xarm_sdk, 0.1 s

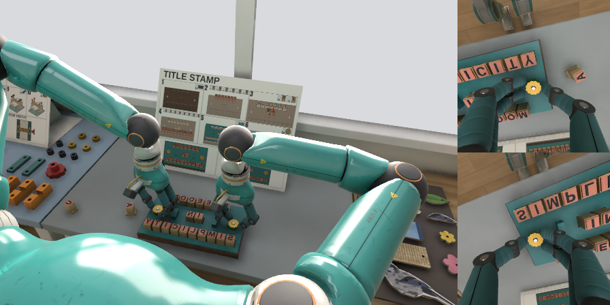R 394 -97 852, 0 -1 -100, 28 96 -1, 21, tips 0 -19 144, 12 19 145, -12 19 146. L 389 102 851, 1 0 -100, 26 97 1, 25, tips 0 21 145, 12 -20 146, -12 -21 146. Base. Camera -77 -196 1451, 76 19 -63, 25 -97 1
right.set_servo_cartesian([393.7, -96.5, 852.4, -179.3, 0.1, 163.9])
right.set_gripper_position(141)
right.move_thumb(0.0, -18.9, 143.9)
right.move_index(11.5, 19.0, 145.2)
right.move_middle(-11.5, 19.1, 145.5)
left.set_servo_cartesian([389.0, 102.4, 851.3, 179.7, 0.4, 165.2])
left.set_gripper_position(168)
left.move_thumb(0.0, 21.3, 144.8)
left.move_index(11.5, -20.3, 146.0)
left.move_middle(-11.5, -21.1, 145.9)
base.move(0.0, 0.0, 0.0)

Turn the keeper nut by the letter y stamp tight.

right.set_servo_cartesian([394.3, -97.3, 851.4, -179.3, 0.1, 169.4])
right.set_gripper_position(185)
right.move_thumb(0.0, -22.8, 145.6)
right.move_index(11.5, 22.2, 146.8)
right.move_middle(-11.5, 22.2, 147.1)
left.set_servo_cartesian([389.0, 102.4, 850.3, 179.7, 0.4, 170.7])
left.set_gripper_position(184)
left.move_thumb(0.0, 22.7, 145.0)
left.move_index(11.5, -21.9, 146.2)
left.move_middle(-11.5, -21.7, 147.2)
base.move(-0.1, 0.2, 0.0)
